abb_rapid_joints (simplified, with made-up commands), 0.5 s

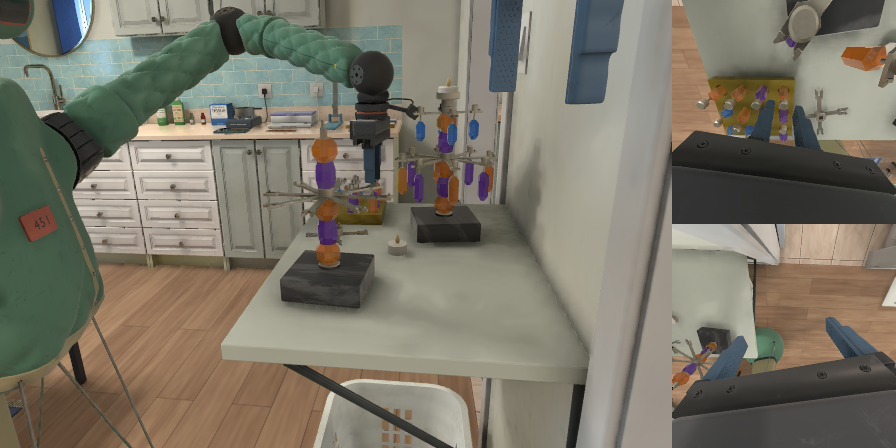R joints -24 133 33 93 128 -89 24, 731 -448 326, 0 0 -100, 0 -100 0, 110. L joints 129 44 -125 111 -66 76 28, 718 214 106, 0 0 -100, -46 -89 0, 27. Torso joints 476. Base. Camera 552 -799 345, 8 94 -32, 99 -9 -4
T_ROB_R: MoveAbsJ [-23.8,132.8,32.9,93.3,128.4,-89.1,24.2], v10, fine, tool0;
T_ROB_R: g_MoveTo 110.0;
T_ROB_L: MoveAbsJ [128.9,44.0,-125.0,110.6,-66.5,76.0,27.6], v10, fine, tool0;
T_ROB_L: g_MoveTo 26.6;
Set_torso [475.5];
Set_base [0.0,0.0,0.0];

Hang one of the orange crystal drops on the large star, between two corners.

T_ROB_L: MoveAbsJ [126.6,44.8,-123.3,111.2,-68.4,76.3,28.6], v30, fine, tool0;
